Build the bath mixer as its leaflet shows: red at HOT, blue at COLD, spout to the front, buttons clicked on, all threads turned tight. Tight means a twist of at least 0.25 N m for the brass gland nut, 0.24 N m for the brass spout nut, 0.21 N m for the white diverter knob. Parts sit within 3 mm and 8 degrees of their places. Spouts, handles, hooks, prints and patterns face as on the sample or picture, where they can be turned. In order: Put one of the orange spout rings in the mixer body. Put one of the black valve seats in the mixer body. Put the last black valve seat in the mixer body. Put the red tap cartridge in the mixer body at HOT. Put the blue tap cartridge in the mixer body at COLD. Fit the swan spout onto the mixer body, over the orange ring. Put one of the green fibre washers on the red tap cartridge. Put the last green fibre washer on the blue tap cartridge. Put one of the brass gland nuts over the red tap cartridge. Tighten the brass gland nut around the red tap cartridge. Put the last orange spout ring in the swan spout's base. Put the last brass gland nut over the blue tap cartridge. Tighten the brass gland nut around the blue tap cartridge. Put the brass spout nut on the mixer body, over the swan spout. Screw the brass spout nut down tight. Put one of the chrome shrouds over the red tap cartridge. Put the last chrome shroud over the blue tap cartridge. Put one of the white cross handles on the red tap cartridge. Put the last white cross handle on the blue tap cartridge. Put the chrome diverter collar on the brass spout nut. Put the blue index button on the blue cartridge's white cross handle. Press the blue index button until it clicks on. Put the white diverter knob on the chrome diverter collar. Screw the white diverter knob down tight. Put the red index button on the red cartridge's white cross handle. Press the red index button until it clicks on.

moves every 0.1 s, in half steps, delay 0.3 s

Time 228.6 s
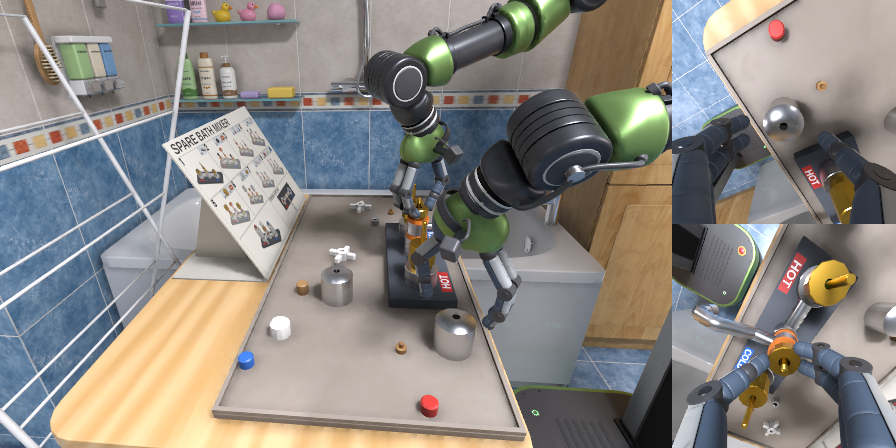C526 R535567411500600501405500470026t500477644i512519646m488521646e594476432 L538577354500600500422500563074t500546645i512455646m488455647e635501343

R500498506499672498500
R503498507497672499500
R503498507497674499500
R505498507498674501500
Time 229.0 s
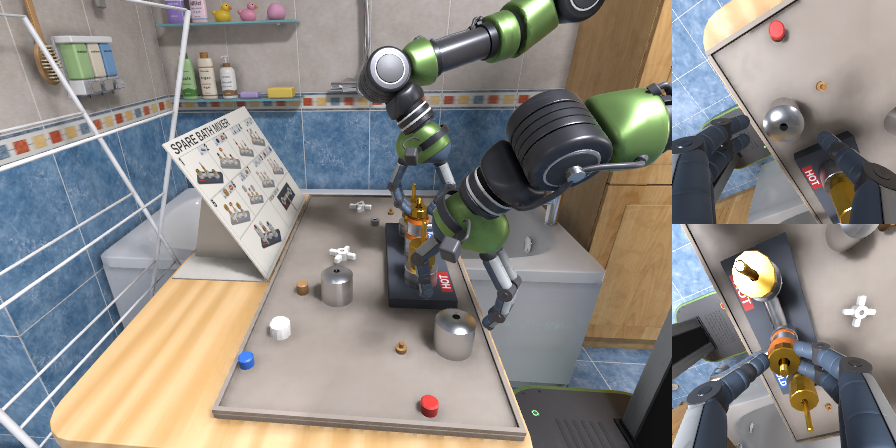C526 R535567411501600501416500555026t500477644i512518646m488521646e599483440 L537577354500600500422500563074t500546645i512455646m488455647e635501343

R505498507498674501500
R507498506496674501500
R507498506496672501500
R506498504497662503500
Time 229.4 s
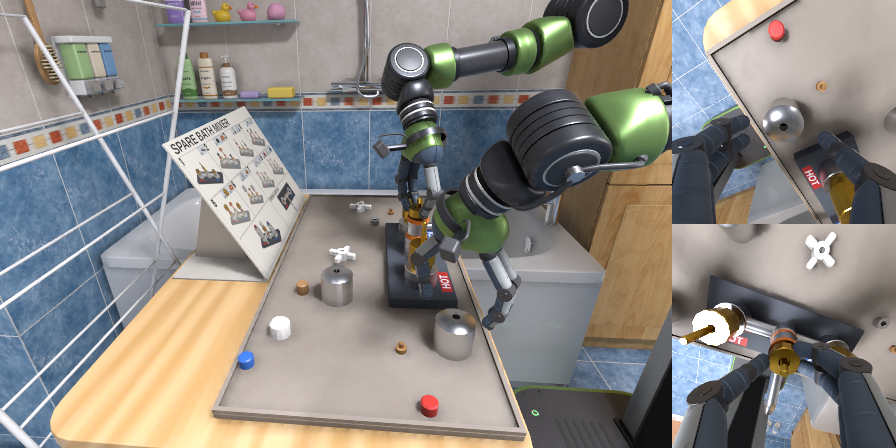C526 R535567412501600501490499600026t500477644i512518646m488521646e616493445 L537577354500600500422500563074t500546645i512455646m488455647e635501343

R506498504497650503500
R505498502498622505500
R504498500498580505500
hold
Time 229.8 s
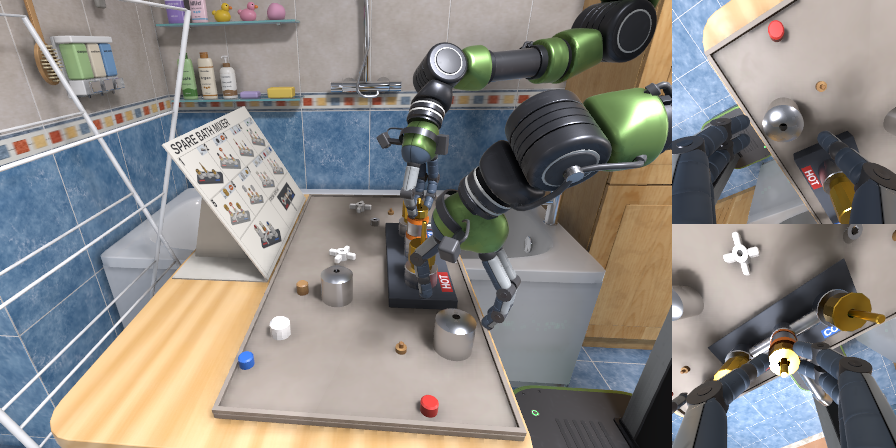C526 R535567412501600499569499572026t500477644i512518646m488521646e630498446 L537577354500600500422500563074t500546645i512455646m488455647e635501343

hold
hold
hold
R503498501500502500500t500525489i500484494m500480493
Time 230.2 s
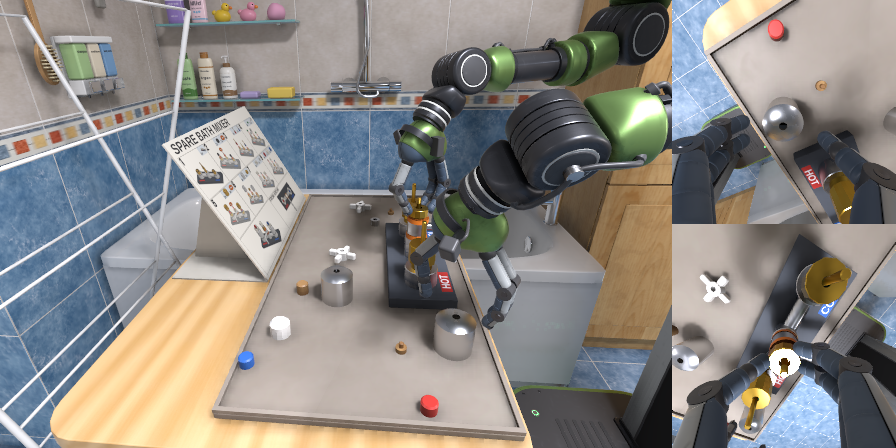C526 R535567413499600498589502545026t500477644i512518646m488521646e633498446 L537577355500600500422500563074t500546645i512455646m488455647e635501343

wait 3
R504498500500494500500t500514495i500491497m500488496
R504498500500486500500t500501500i500499500m500499500
R504498500500464500500t500499500i500501500m500501500
R504498500500440500500t500498500i500502500m500503500
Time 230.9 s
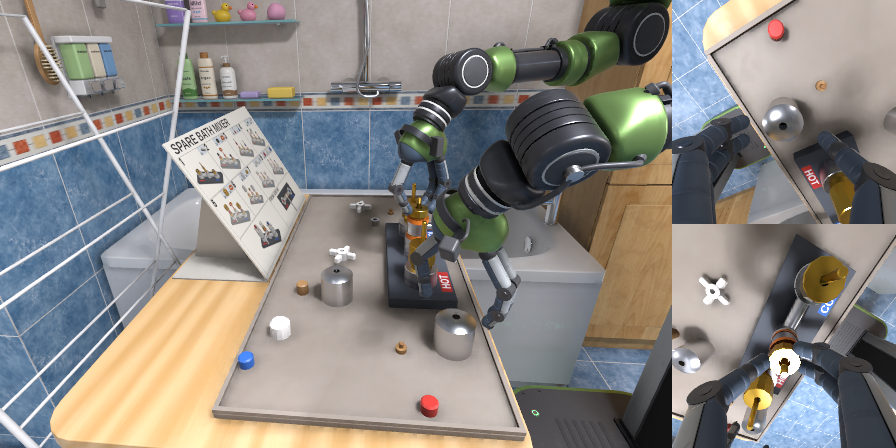C526 R535567413499600499590501544026t500477644i512518646m488521646e633498446 L537577355500600500422500563074t500546645i512455646m488455647e635501343

R502500499502406499500t500498500i500503500m500504500
R502500499501378497500t500498500i500503500m500504500
R499498498502356499500t500499499i500503500
R499498496502342499500
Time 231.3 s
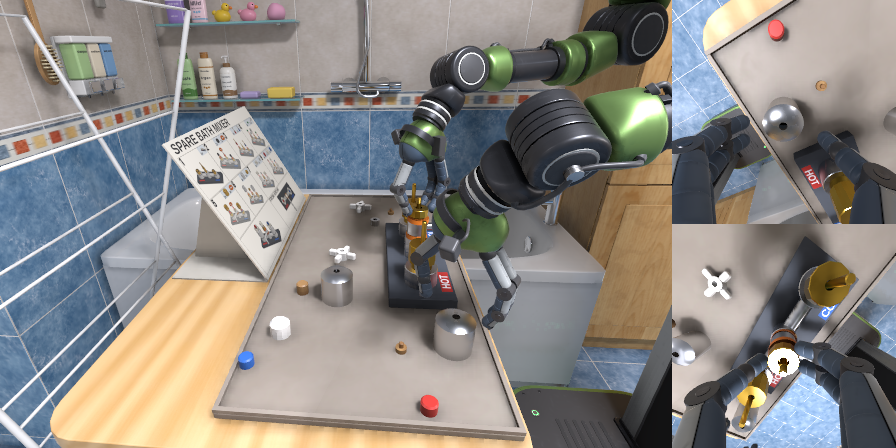C526 R535567413500600499580501560032t500473645i512520646m488523646e631498446 L537577355500600500422500563074t500546645i512455646m488455647e635501343

R499496496503334501500
R500496496503332501500
R503496497503330501500
R506496498503330501500
